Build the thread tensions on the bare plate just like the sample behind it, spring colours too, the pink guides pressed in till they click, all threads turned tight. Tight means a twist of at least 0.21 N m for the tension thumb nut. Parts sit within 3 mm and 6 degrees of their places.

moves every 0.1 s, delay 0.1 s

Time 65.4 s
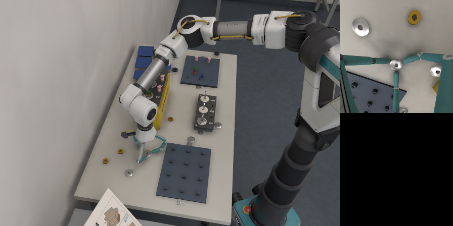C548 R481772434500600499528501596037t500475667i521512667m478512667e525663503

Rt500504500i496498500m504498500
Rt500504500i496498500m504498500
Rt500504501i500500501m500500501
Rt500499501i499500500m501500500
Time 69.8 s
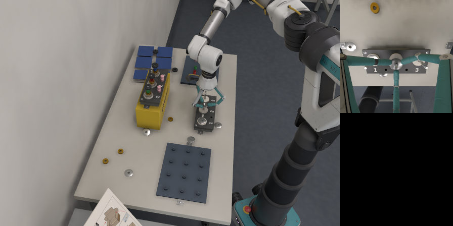C548 R544759491500600500564500577027t500481666i518510667m483510667e579641558

hold
hold
hold
Rt500505497m506496497
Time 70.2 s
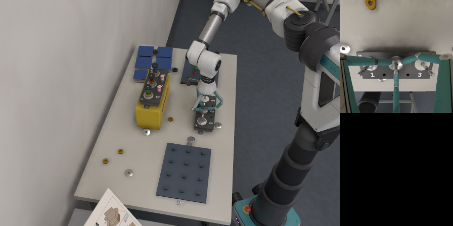C548 R544763491500600500564500577027t500481666i518510667m483510667e577642557

hold
Rt500504498i495496497m504497498
Rt500501499i498499499m502499499
Rt500499500i501500500m500501500
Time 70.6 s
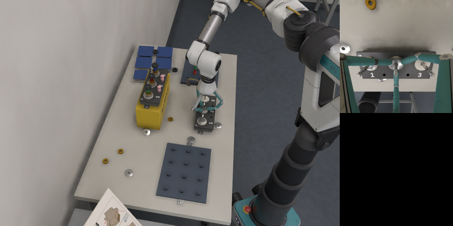C548 R544763491500600500564500577027t500481666i518510667m483510667e577642558

Ri501501500m499501500
Rt500497500i502501500m498501500
Rt500496500i503502500m496502500
Rt500495501i504502500m496502500
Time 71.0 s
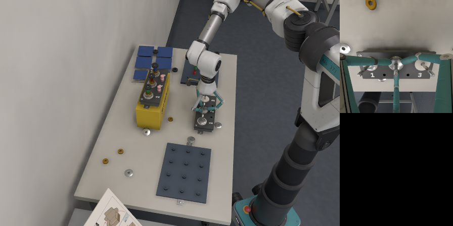C548 R543763491500600500564500577031t500479666i519510667m481511667e577642557

hold
R501497499t500498501
R500485498t500499501i500501500
R498471495
